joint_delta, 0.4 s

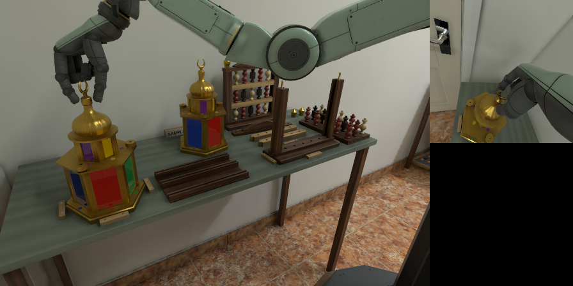R joints 21 59 61 13 -84 -1, 853 -212 275, 4 19 -98, 97 -23 0, 11, tips 10 34 148, 30 74 150, 8 54 84, -13 50 75. Torso joints 579. Base. Camera 679 383 423, -16 -89 -43, -98 19 -1

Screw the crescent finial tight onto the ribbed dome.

R500501500500500500489t501517499i501484497m500500499r500500499 B500500500
